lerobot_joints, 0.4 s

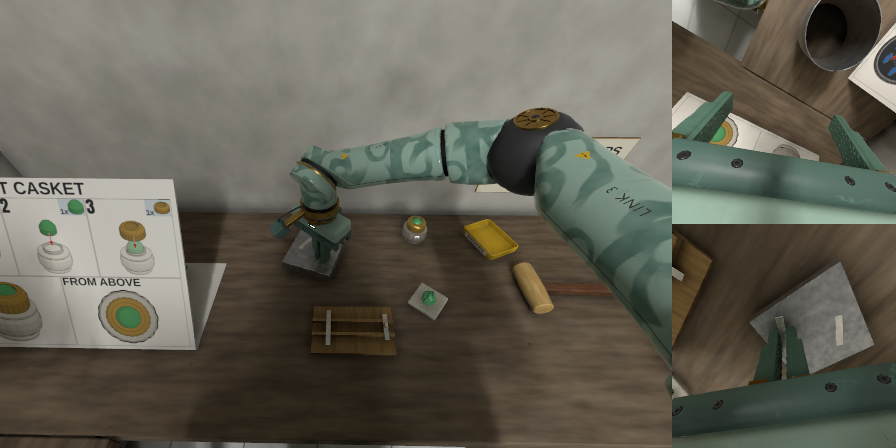R joints 98 17 -111 76 -109 81 -91, 551 -96 43, 0 0 -100, 81 58 0, 7. L joints 21 115 -16 137 129 -82 65, 314 380 203, 1 0 -100, -5 100 0, 110. Torso joints 294. Base. Head -15 45. Camera 162 -21 532, 68 -18 -71, -26 -97 0
{"right_j1.pos": 97.6, "right_j2.pos": 17.2, "right_j3.pos": -111.3, "right_j4.pos": 75.6, "right_j5.pos": -109.2, "right_j6.pos": 81.1, "right_j7.pos": -90.8, "right_grip.pos": 6, "left_j1.pos": 20.5, "left_j2.pos": 115.3, "left_j3.pos": -15.8, "left_j4.pos": 136.9, "left_j5.pos": 128.6, "left_j6.pos": -82.4, "left_j7.pos": 64.8, "left_grip.pos": 100, "t1.pos": 294.0, "forward.pos": 0.0, "left.pos": 0.0, "turn_left.pos": 0.0, "pan.pos": -15.1, "tilt.pos": 45.0}

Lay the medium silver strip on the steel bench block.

{"right_j1.pos": 96.6, "right_j2.pos": 17.0, "right_j3.pos": -111.5, "right_j4.pos": 74.9, "right_j5.pos": -109.6, "right_j6.pos": 80.3, "right_j7.pos": -90.6, "right_grip.pos": 21, "left_j1.pos": 20.5, "left_j2.pos": 115.3, "left_j3.pos": -15.8, "left_j4.pos": 136.9, "left_j5.pos": 128.6, "left_j6.pos": -82.4, "left_j7.pos": 64.8, "left_grip.pos": 100, "t1.pos": 294.0, "forward.pos": -0.1, "left.pos": -0.1, "turn_left.pos": 0.0, "pan.pos": -15.0, "tilt.pos": 45.0}
